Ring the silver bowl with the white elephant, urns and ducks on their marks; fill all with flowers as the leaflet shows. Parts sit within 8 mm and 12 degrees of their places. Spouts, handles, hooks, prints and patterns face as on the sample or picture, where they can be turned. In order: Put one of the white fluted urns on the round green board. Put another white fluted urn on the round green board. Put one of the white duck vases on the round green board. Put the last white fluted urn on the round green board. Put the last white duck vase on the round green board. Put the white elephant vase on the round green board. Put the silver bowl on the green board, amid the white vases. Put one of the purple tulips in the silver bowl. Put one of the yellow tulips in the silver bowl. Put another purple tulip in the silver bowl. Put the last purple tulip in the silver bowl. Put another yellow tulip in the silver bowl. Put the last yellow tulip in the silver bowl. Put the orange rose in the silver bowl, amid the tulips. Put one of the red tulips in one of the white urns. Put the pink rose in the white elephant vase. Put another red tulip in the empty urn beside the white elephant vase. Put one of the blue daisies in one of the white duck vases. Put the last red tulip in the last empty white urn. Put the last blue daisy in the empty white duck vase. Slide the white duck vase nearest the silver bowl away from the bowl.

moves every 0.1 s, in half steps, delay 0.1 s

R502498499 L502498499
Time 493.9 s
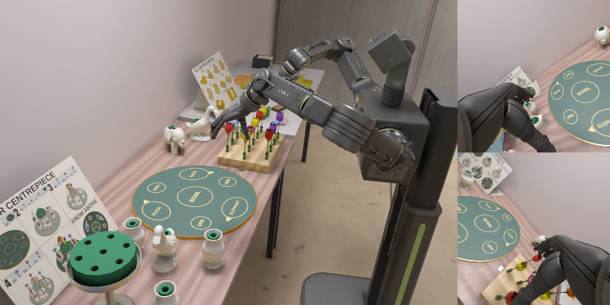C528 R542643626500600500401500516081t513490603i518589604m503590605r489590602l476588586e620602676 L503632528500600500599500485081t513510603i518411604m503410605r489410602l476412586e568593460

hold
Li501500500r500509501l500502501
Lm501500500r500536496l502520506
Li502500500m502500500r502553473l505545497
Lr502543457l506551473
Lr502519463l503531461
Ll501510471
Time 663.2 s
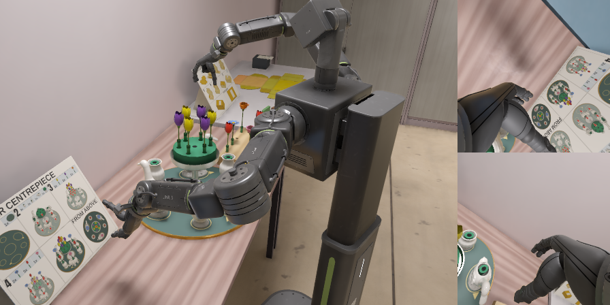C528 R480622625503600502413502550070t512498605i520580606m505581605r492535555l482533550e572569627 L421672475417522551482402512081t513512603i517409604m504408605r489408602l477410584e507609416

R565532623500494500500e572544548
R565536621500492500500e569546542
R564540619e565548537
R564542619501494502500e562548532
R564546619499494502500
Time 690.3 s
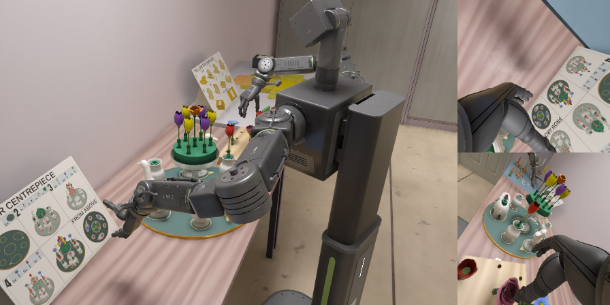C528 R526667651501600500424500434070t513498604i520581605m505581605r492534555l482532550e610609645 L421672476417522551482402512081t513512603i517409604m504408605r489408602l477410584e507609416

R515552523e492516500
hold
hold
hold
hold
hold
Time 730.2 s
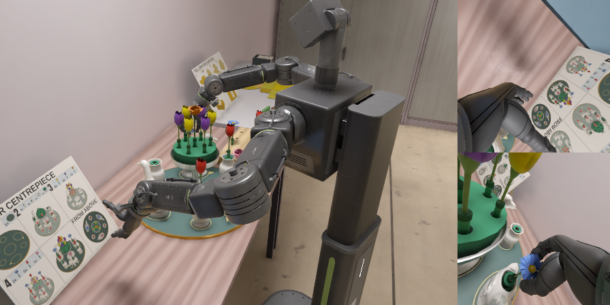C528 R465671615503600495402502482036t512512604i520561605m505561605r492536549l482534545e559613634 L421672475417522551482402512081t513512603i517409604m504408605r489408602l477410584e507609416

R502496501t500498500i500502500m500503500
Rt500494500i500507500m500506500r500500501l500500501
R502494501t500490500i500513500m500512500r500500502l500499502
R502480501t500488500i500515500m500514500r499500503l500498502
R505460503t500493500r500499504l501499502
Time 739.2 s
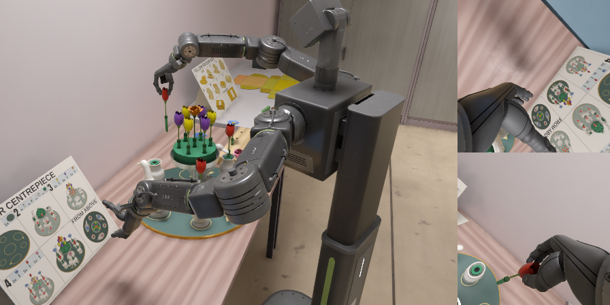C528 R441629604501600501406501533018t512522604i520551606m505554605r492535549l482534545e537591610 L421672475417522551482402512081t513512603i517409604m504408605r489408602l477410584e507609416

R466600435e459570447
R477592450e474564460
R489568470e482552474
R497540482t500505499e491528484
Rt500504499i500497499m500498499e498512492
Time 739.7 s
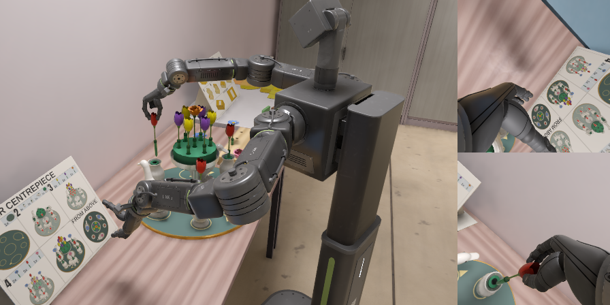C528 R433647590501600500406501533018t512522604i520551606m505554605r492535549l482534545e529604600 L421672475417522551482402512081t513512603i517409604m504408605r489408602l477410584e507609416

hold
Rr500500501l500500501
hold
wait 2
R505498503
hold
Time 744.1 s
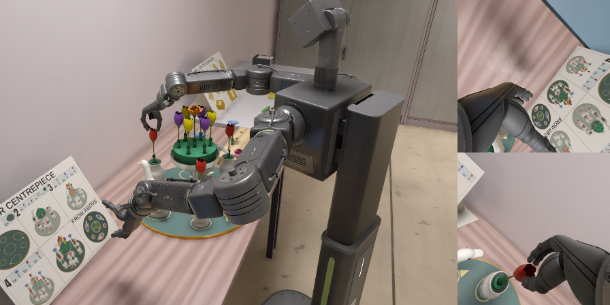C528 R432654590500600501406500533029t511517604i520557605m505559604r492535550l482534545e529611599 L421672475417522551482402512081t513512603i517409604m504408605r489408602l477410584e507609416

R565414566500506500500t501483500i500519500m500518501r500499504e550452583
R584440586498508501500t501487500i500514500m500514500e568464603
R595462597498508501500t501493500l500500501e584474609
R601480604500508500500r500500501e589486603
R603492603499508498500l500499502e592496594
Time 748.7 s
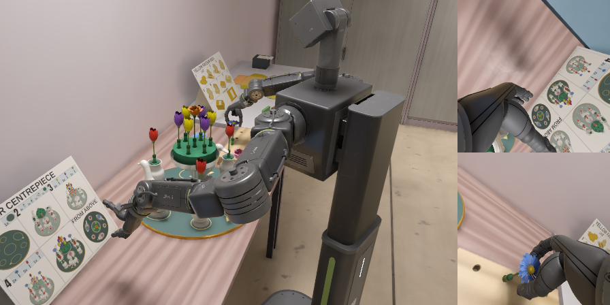C528 R509686671500600500417500556050t513506605i520566606m506569606r492534555l482533550e600622645 L421672475417522551482402512081t513512603i517409604m504408605r489408602l477410584e507609416

R502498499502500499500t500503500i500499500m500498500
Rt501509500i500499499m500496499r500500498l500500498
hold
R502490499i500496499m500496499r500500497
R502474499l501500498
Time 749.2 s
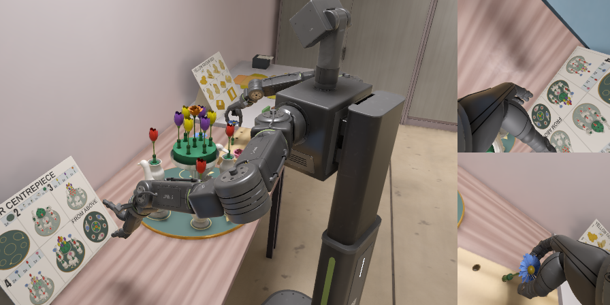C528 R509686671500600500417500556046t513508605i520565605m505567605r492534553l482533548e600622645 L421672475417522551482402512081t513512603i517409604m504408605r489408602l477410584e507609416

R502450499i499495500r500500498
R502422499r499500498l500500498
R501402498
R502392499
R502402499t500507500r500501499l500501499
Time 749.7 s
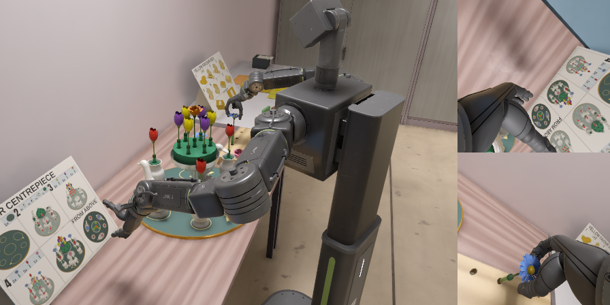C528 R509675671500600501417500556045t513508605i520563605m505566605r492534550l482533546e602618645 L421672476417522551482402512081t513512603i517409604m504408605r489408602l477410584e507609416

R502422499e501470502
R502448499e501474502
hold
hold
hold
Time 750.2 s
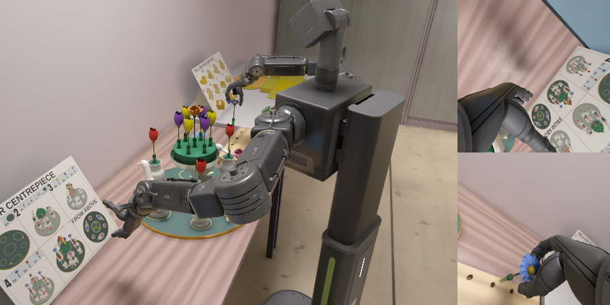C528 R509661671500600501417500556044t512508605i520563605m505566605r492534549l482534545e603613646 L421672475417522551482402512081t513512603i517409604m504408605r489408602l477410584e507609416

hold
hold
B500499503
B501494510
B503488521
B505482533
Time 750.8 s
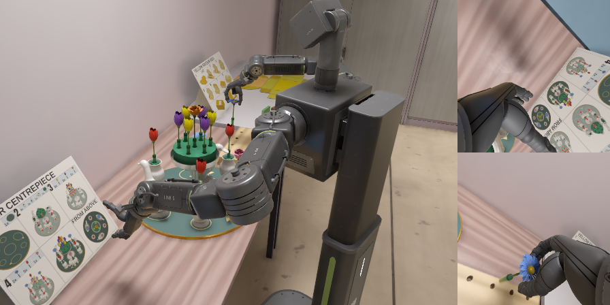C528 R507660671500600501417500555043t512509605i520563605m505566605r492534549l482534545e602612647 L422672474416522550482402511081t513512603i517409604m504408605r489408602l477410584e509610416

Rt500506499i500496500m500497500r500501499l500500499 B507477544
B508472554
B509467562
Rt501507500i500495500m500496500 B511464568
B512461573
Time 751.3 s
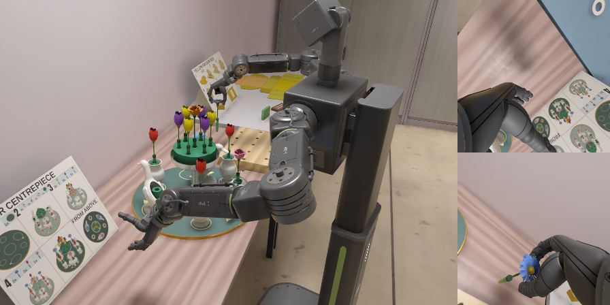C528 R487660669500600500408500540042t512509604i520562606m505565605r492535549l481534544e584612662 L437672460409522535480402508081t513512603i517409604m504408605r489408602l477410584e533610418

B512460576
B513459578
B513459578
B512460577
B512462573
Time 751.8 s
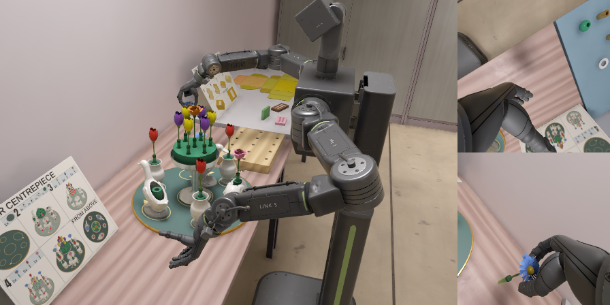C528 R456660659500600500401500512041t512510605i520562606m505564605r492535549l481534544e551612679 L467672444403522507479402502081t513512603i517409604m504408605r489408602l477410584e570610431

B511464568
B509468561
B508472552
B507477543
B505483533
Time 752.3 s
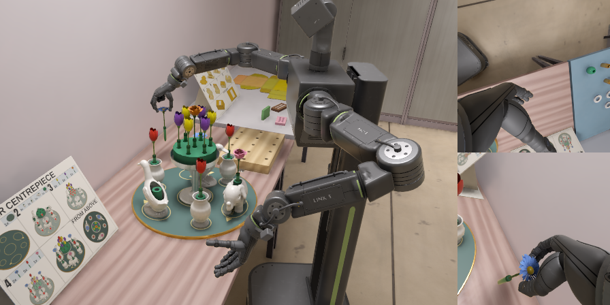C528 R432660643500600500401500488040t512510605i520561606m505563605r492535549l481534544e520612686 L495672438404521484479402497081t513512603i517409604m504408605r489408602l477410584e599610450

Rt501509499i499494498m500496499 B503489521
B501495509
hold
hold
hold
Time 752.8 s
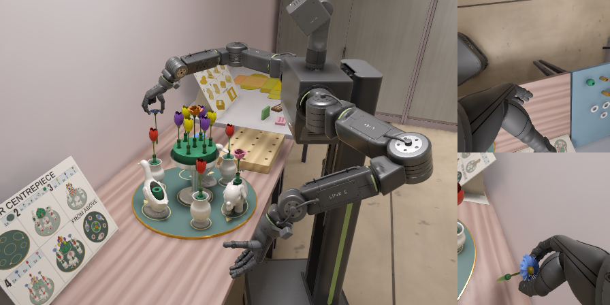C528 R426660638500600500402500481038t513511605i520560605m506562605r492535549l481534544e511612686 L503672437405522477479402496081t513512603i517409604m504408605r489408602l477410584e606610456

hold
hold
R512486490500504500500
R524470474500510500500
R538448451500516500500
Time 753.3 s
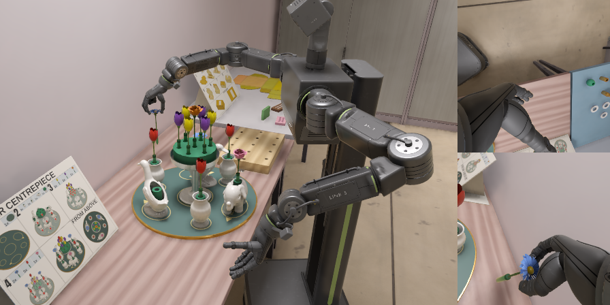C528 R427660637500600500402500481037t513511604i520560605m506562605r492535549l481534544e511612686 L503672437405522477479402496081t513512603i517409604m504408605r489408602l477410584e606610456

R549432432500522500500
R553422418499526498500e476462474
R556418406499530498500e468442462
R552420399499530498500e460418443
R549424392499530498500e460396426
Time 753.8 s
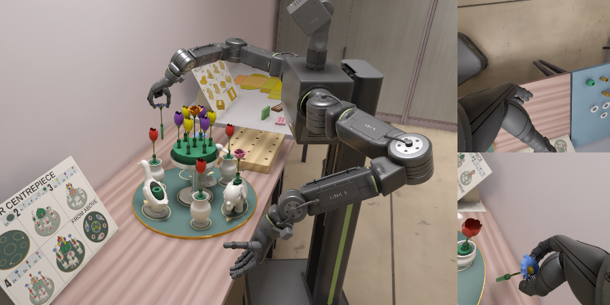C528 R435647624500600500400500497037t513511604i520560605m506562605r492535549l481534544e508606683 L503672437405522477479402496081t513512603i517409604m504408605r489408602l477410584e606610456

R544430387499530498500e460386407
R539434384501530498500e468378391
R532440380501532498500e475378374
R526446376499532498500e485384358
R519454373499532498500e496394343
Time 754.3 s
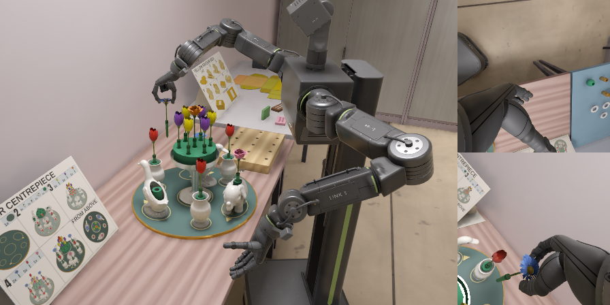C528 R444633600501600500402501518036t513512604i520560605m506562605r492535549l481534544e500583664 L503672437405522477479402496081t513512603i517409604m504408605r489408602l477410584e606610456

R510464370499530498500e505410332
R501474368499530498500e512430321
R492484367498530501500e512464321
R484502367498530501500e500510331
R477522373498530501500e496544338
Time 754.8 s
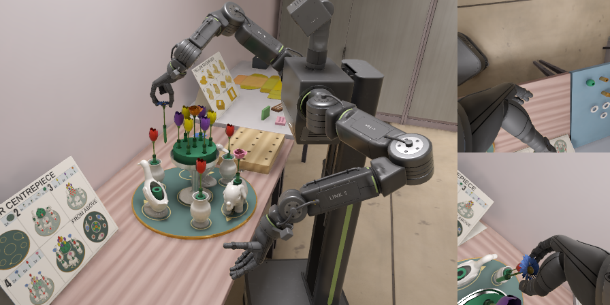C528 R445626573503600500408503540036t513512604i520559605m506562605r492535549l481534544e501566630 L503672437405522477479402495081t513512603i517409604m504408605r489408602l477410584e606609456

R479556392498524501500e490566359
R479586414498520501500t499507499i500497500
R486612444e476592426
R493622469499508502500e469596459
R499616488e470586484
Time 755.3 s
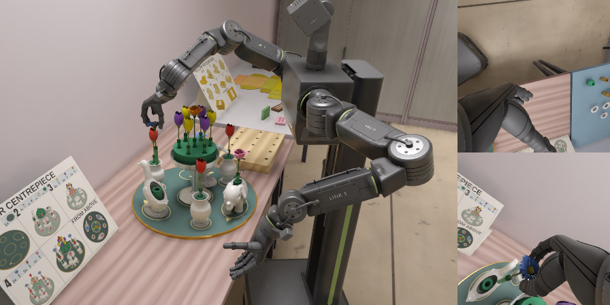C528 R440638551503600499417503555036t512512604i520560605m506562605r492535549l481534544e499578603 L503672437405522477479402495081t513512603i517409604m504408605r489408602l477410584e606610456

R501594498e476572495
R502560501500500500500t501505500
Rt501504500m499498500r500500501l501500501
hold
Ri500498500
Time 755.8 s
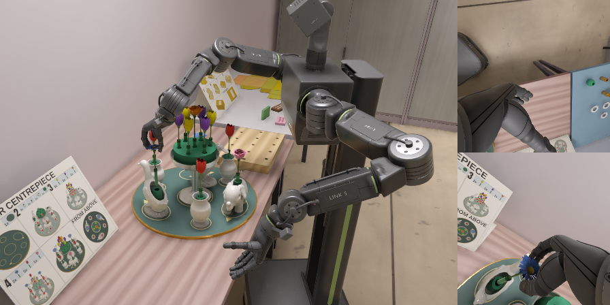C528 R440655549503600499417503556037t512512604i520559605m505562605r492535549l482534544e494591602 L503672437405522477479402495081t513512603i517409604m504408605r489408602l477410584e606610456

Rr500500501
hold
hold
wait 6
R502504501499500502500
R504508499
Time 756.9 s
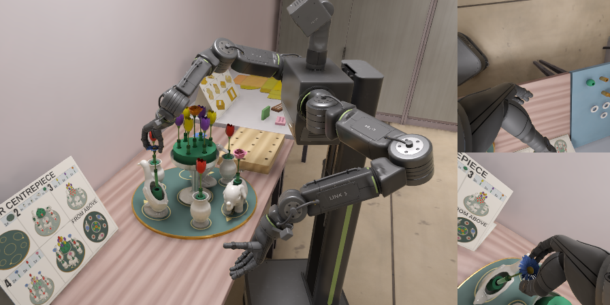C528 R440656549503600499417503556037t512511604i520560606m505562605r492535550l482534545e494591602 L503672437405522477479402495081t513512603i517409604m504408605r489408602l477410584e606610456

R504514499499500502500
R504516499e496518501
R502520501e494522502
R503520503e494522502
hold
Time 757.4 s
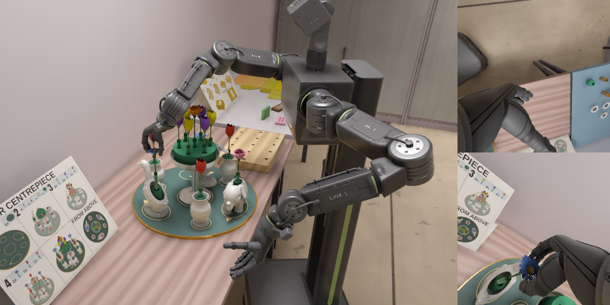C528 R440658549502600498417502556037t512511604i520560606m505562605r492535550l482534545e493593602 L503672437405522477479402495081t513512603i517409604m504408605r489408602l477410584e606610456

Rt501506499i500496499m500497499l500500501
R502502501t501507499
Rt501508499
Rt501509500i499496500m500497500r500500499l500500499
hold
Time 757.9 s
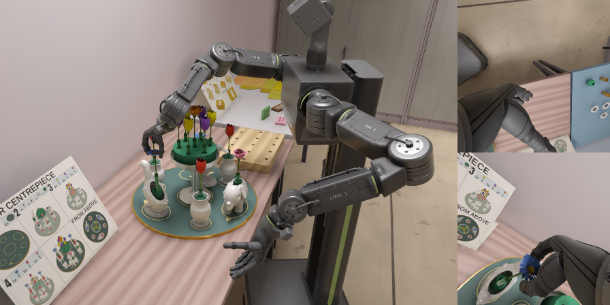C528 R440660549502600498417502556036t513512604i520559605m505562605r492535550l482534546e493595602 L503672437405522477479402495081t513512603i517409604m504408605r489408602l477410584e606610456

R502496501i499495499
R502488501498500501500m500496499
R502480501
R501472502t500505499i500496499m501498499e505482496
R501474504e507480494
Rt500506500i500497500r500500501e505488494
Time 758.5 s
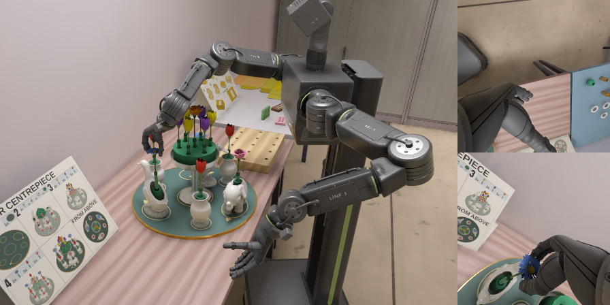C528 R440658548502600497417503556035t513512605i520559605m505561605r492535549l482534545e493593602 L503672437405522477479402495081t513512603i517409604m504408605r489408602l477410584e606610456

Rt500506500l501500501
R502496501
hold
hold
hold
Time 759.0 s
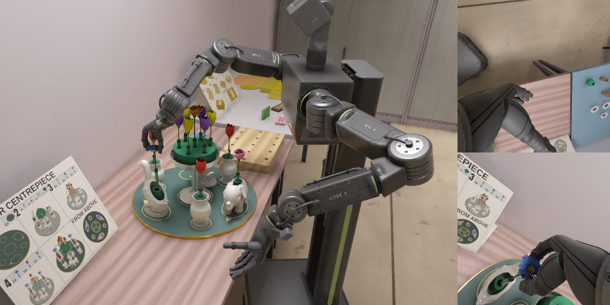C528 R440656548502600497417503556036t512512605i520559606m506561605r492535550l482534546e494592602 L503672437405522477479402495081t513512603i517409604m504408605r489408602l477410584e606610456

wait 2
R504506505497500505500
R504512507493500506500
R504518507493500506500e491512517
R502518506e489522514
R503520503t502506499e490528507
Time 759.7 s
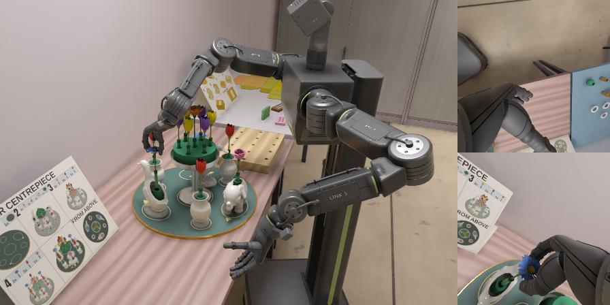C528 R440658549499600495417502556036t512512605i520559606m506561605r492535550l482534546e493592604 L503672437405522477479402495081t513512603i517409604m504408605r489408602l477410584e606610456

R501518502e493528504
R502514501
hold
hold
hold
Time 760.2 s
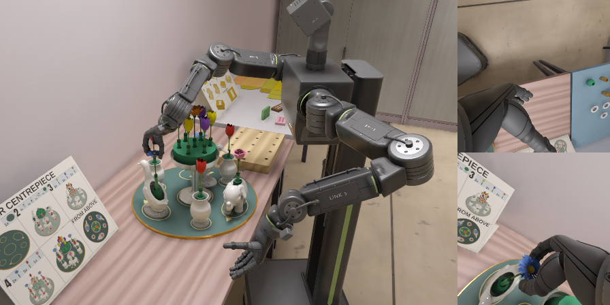C528 R440661549498600494417502556035t513512604i520559606m506561605r492535550l482534546e491596605 L503672437405522477479402495081t513512603i517409604m504408605r489408602l477410584e606610456

hold
R501504504498500501500
R501510504
R501516504t499505500
R502516501e498518499
R502510501e498516499
hold
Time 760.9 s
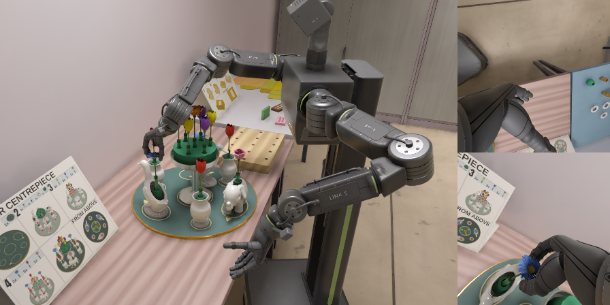C528 R440663549498600494417502556035t513512604i520559606m506561605r492535550l482534546e491598606 L503672437405522477479402495081t513512603i517409604m504408605r489408602l477410584e606610456

hold
hold
hold
R503508503
R502516501
R502522501t501506500m499499500
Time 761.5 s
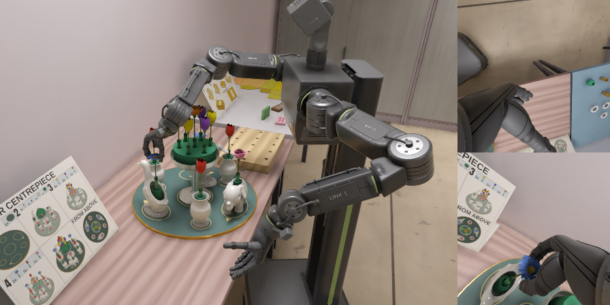C528 R440664549498600494417502556035t512512604i520559606m506561605r492535550l482534546e491599606 L503672437405522477479402495081t513512603i517409604m504408605r489408602l477410584e606609456

R501524502
R501522504e498522499
R503520503e497522497
Re498518499
Rt501506499i499495499m500496499
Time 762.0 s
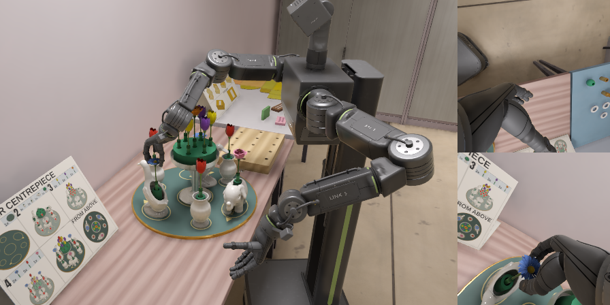C528 R440669549498600494417502556035t513513605i520559606m505561605r492535550l482534546e490602606 L503672437405522477479402495081t513512603i517409604m504408605r489408602l477410584e606610456

Rt501507499
R501502502t501508499i499494499r500500499l500500499
hold
hold
R502498501t500504500i500497500m500499500
Rt500499500i500501500m500501500r500500501l500500501
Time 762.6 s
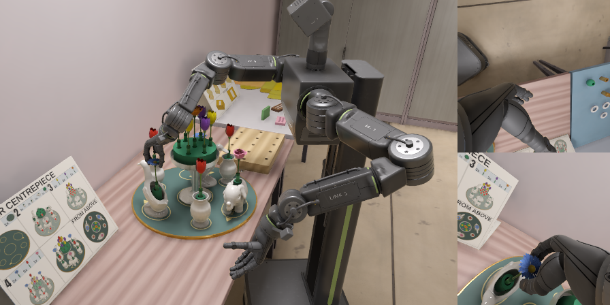C528 R440670549498600494417502556032t513514604i520558605m505559605r492535550l482534545e490603606 L503672437405522477479402495081t513512603i517409604m504408605r489408602l477410584e606610456

Rt500499500i500501500
Rt500498500i500502500m500502500
R503496503t500498500i500502500m500503500
Rt500497500i500503500m500503500
Rt500493500i500512500m500510500r500500501l500500501
R501496502t500488500i500516499m500515500r500500502
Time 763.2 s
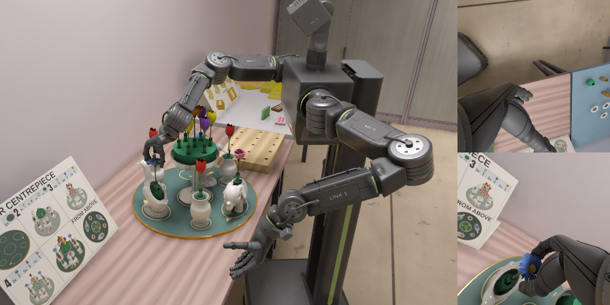C528 R440669549498600494417502556041t512510604i520562606m505563605r492535551l482534546e490603606 L503672437405522477479402495081t513512603i517409604m504408605r489408602l477410584e606610456

Rt500485500i500518499m500518500l500500501
Rt500490500r500500502l500500501
R502498501t500497500i500506500l500500501
Rr500500502l500500501
R503496503r500499502l501499503
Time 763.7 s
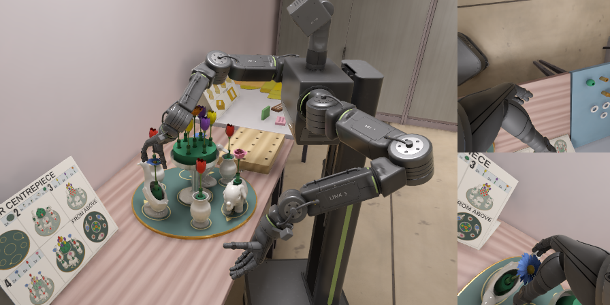C528 R440669549498600494417502556075t512495605i520583605m505582605r492535553l482534548e490603606 L503672437405522477479402495081t513512603i517409604m504408605r489408602l477410584e606610456

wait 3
R502498501
hold
hold
R502496501
R503490503
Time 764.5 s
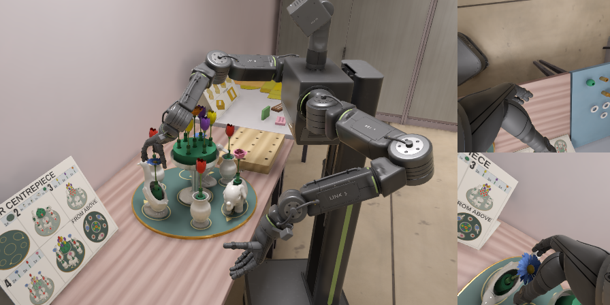C528 R440669549498600494417502556074t512496605i520583605m505582605r492534555l482533550e490603606 L503672437405522477479402495081t513512603i517409604m504408605r489408602l477410584e606610456

R503466503e505472494
R504446501e508456493
R520446490496500495500e511454495
R538460480492500488500e509466495
R552474472489498483500e507476496
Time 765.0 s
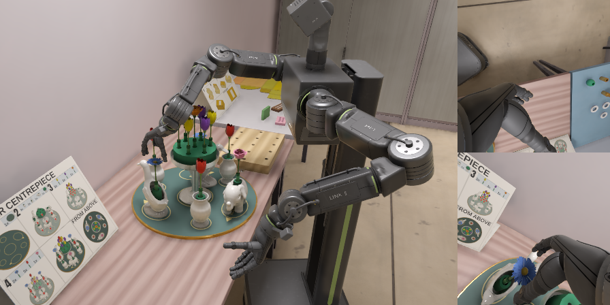C528 R441661548500600493417504556074t512496605i520583605m505583605r492534555l482533550e491597606 L503672437405522477479402495081t513512603i517409604m504408605r489408602l477410584e606610456

R554482472488498481500e505484496
R540496480490498486500
R524510491493500492500
R510518497
R504518501
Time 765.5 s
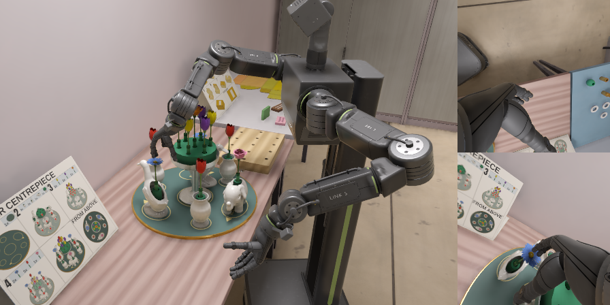C528 R450660543509599486418515555074t512496605i520583605m505583605r492534555l482533550e492594606 L503672437405522477479402495081t513512603i517409604m504408605r489408602l477410584e606610456

R502518501e497518497
R503516503e496520499
R503512503
hold
Rm501501501
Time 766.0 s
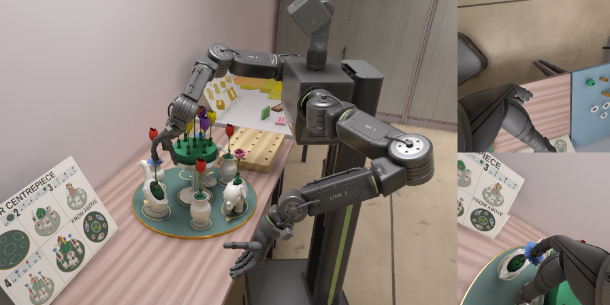C528 R450663543509599486418515555074t512496605i520583605m505582605r492534555l482533550e491597606 L503672437405522477479402495081t513512603i517409604m504408605r489408602l477410584e606610456

hold
hold
hold
R502504501
R502506501
R502506501
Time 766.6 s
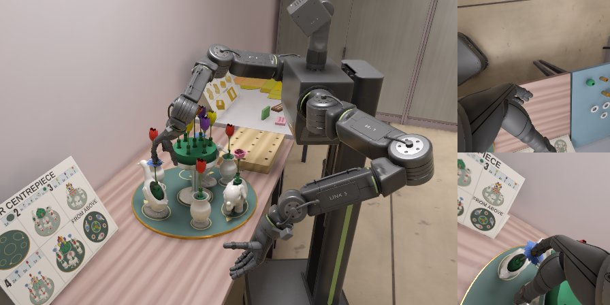C528 R450664543509599486418516555074t512496605i520583605m506583605r492534555l482533550e491597606 L503672437405522477479402495081t513512603i517409604m504408605r489408602l477410584e606610456

R501506502
Rm499500500
hold
hold
Rm500501500
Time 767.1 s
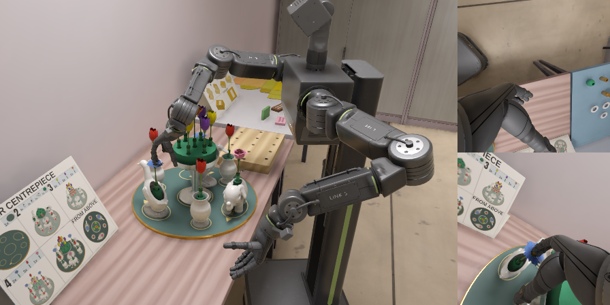C528 R449665543509599486418516555074t512496605i520583605m505582605r492534555l482533550e491598605 L503672437405522477479402495081t513512603i517409604m504408605r489408602l477410584e606610456

R503502503
R503504503
R503506503
hold
hold
hold
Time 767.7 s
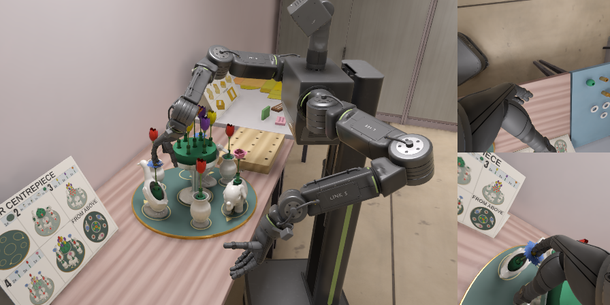C528 R450665543509599486418515555074t512496605i520583605m505583605r492534555l482533550e491598606 L503672437405522477479402495081t513512603i517409604m504408605r489408602l477410584e606610456

hold
hold
R502480501t500501500i500497500m500497501
R501456504498498501500t500507499i500491500m500491500
R501420504497498503500t500510500i500489500m500488500e508450514
R500392508493496506500t500510500i500495500m500496500e514426519
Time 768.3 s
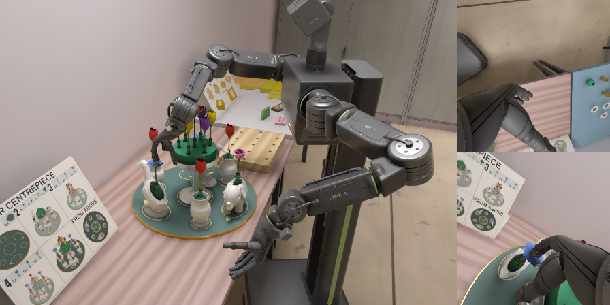C528 R450662543509599486418516554064t512500605i520577605m505577605r492534555l482533550e491597606 L503672437405522477479402495081t513512603i517409604m504408605r489408602l477410584e606610456

R498370515491494511500t500504500i500496500m500496500e516414533
R497362524487490514500t500500499i500499500m500499500e517412551
R492366544483488520500t500503500i500497500m500497500l500500499e519414578
R486376565478484523500t500501500i500499500m500499500l500499500e519422607
R481396591471482527500t500503500i500498500m500498500l500500499e518440641
